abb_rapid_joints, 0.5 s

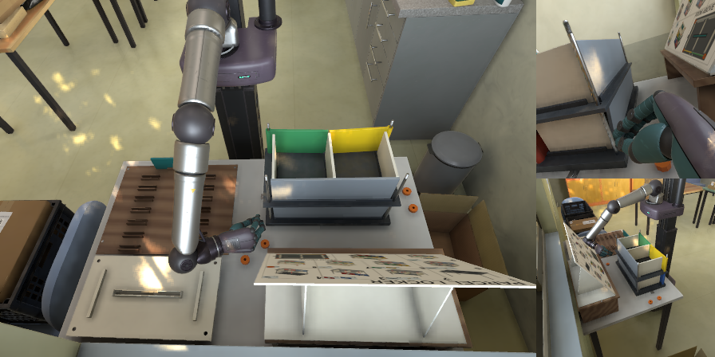R joints 1 106 -15 32 -110 -107 89, 489 117 83, -79 36 -50, 24 93 29, 0, tips 15 42 124, 24 51 125, 6 51 125, -10 41 60, -22 40 55. Torso joints 844. Base. Camera 921 216 917, -57 -7 -82, -3 100 -6
MoveAbsJ [1.4,105.8,-15.0,32.3,-110.1,-106.9,88.7], vmax, fine, tool0;
g_MoveTo 0.0;
Set_thumb [15.2,42.2,124.3];
Set_index [24.1,50.6,125.4];
Set_middle [6.3,50.9,125.1];
Set_ring [-9.8,40.8,60.1];
Set_little [-21.6,40.1,54.9];
Set_torso [843.5];
Set_base [0.0,0.0,0.0];

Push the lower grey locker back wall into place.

MoveAbsJ [-3.9,104.9,-13.1,34.7,-107.5,-102.8,89.8], vmax, fine, tool0;
g_MoveTo 0.6;
Set_thumb [15.1,45.8,123.0];
Set_index [23.4,48.1,124.5];
Set_middle [6.1,49.3,124.4];
Set_ring [-9.9,40.4,60.2];
Set_little [-21.3,40.0,55.1];
Set_base [0.0,0.1,0.0];
